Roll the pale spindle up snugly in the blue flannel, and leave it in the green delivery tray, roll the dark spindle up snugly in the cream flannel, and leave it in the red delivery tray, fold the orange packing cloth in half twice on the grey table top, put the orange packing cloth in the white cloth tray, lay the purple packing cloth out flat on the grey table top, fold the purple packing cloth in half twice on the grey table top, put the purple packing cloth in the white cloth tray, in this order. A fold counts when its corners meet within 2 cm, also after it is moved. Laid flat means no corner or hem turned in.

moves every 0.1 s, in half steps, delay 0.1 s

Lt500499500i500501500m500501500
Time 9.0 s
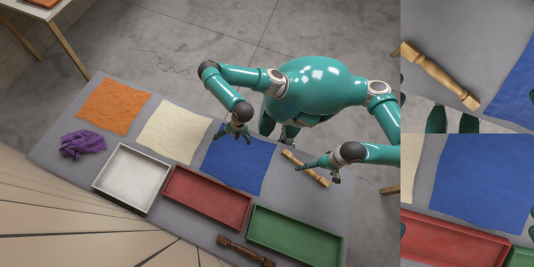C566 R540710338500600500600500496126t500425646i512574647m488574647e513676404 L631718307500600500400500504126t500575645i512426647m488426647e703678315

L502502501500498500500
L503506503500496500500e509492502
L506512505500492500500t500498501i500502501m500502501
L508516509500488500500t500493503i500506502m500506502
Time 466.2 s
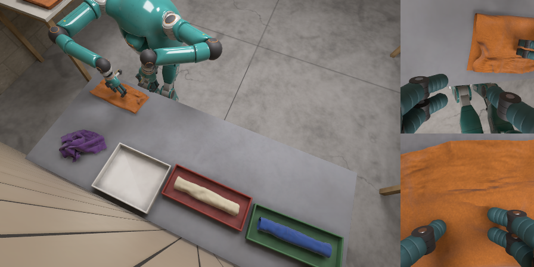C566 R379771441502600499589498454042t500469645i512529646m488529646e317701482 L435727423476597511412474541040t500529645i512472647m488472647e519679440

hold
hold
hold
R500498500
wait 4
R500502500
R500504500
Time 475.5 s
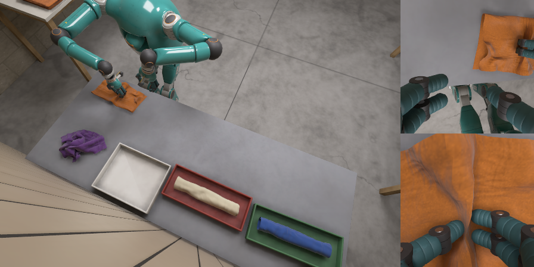C566 R379775441500600500589500454006t500488643i512512644m488512644e318704481 L435727423476597511412474541040t500529645i512472647m488472647e519679440

Rt500494502i500505502m500505502
Rt500492502i500508502m500507502
Rt500491502i500508502m500508502
R499506502t500491502i500509502m500509502
Rt500492502i500508502m500509502
Rt500494503i500507503
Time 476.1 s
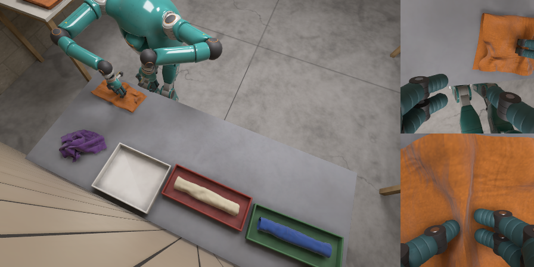C566 R379775441500600500589500454016t500483644i512516645m488516645e318703481 L435727423476597511412474541040t500529645i512472647m488472647e519679440

Rt500496502i500504502m500504502
R500506500t500502500i500499500m500498500
Rt500507498i500495499m500493499
Rt500508497i500494498m500493498
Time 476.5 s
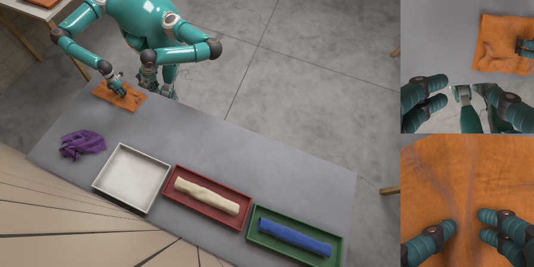C566 R379774441500600500589500454022t500480645i512519646m488520646e318703481 L435727423476597511412474541040t500529645i512472647m488472647e519679440

Rt500506498i500495499m500495499
Rt500501500i500498500
Rt500498501i500500501m500500501
Ri500502501m500501501
Rt500497501
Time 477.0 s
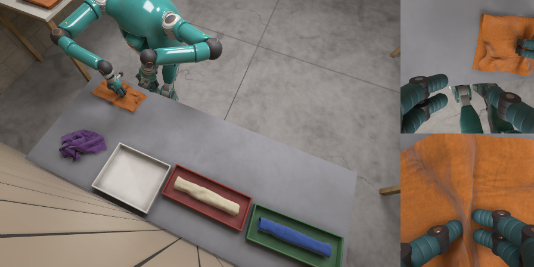C566 R379775441500600500589500455010t500486643i512513645m488513645e318703481 L435727423476597511412474541040t500529645i512472647m488472647e519679440

Rt500497501i500502501m500502501
Rt500497502i500503502m500503502
Rt500496502i500504502m500504502
Rt500500501i500501501m500501501
Rt500503500i500498500m500498500
hold
Rt500504498i500497499m500496499
R499504502t500504498i500497499
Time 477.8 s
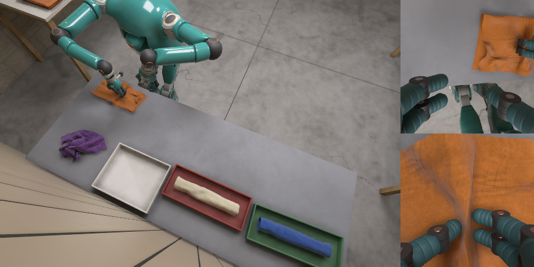C566 R379774441500600500589500454010t500486644i512513645m488513646e318703481 L435727423476597511412474541040t500529645i512472647m488472647e519679440

Ri500497499m500496499
Rt500504499i500497499
R500504500t500507497i500494498m500494498
Rt500508497i500493498m500494498
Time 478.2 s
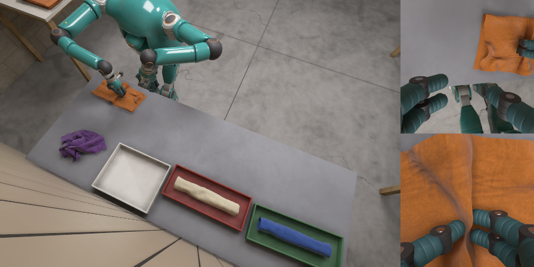C566 R379775441500600500589500455003t500490642i512510644m488510645e318703481 L435727423476597511412474541040t500529645i512472647m488472647e519679440

R500504500t500506498i500495499
Rt500504499m500496499
R500506500t500503499i500497499
hold
Rt500504499
R500504500t500505498i500496499m500495499
Rt500509497i500493498m500493498
Rt500509496m500492497
Rt500510496i500492497m500492497
Rm500491497
hold
hold
R499504502
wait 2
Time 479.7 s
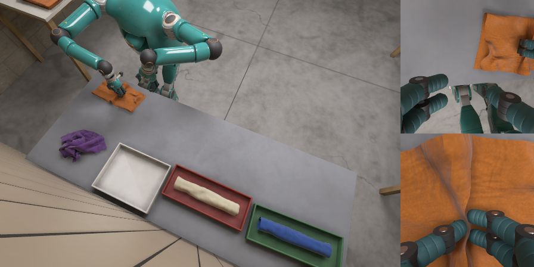C566 R379775441500600500589500454000t500492643i512508645m488508645e318703481 L435727423476597511412474541040t500529645i512472647m488472647e519679440

Ri500491497
hold
hold
Rt500511495
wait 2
R500500500m500491496
R500498500
R500492500
R500486500
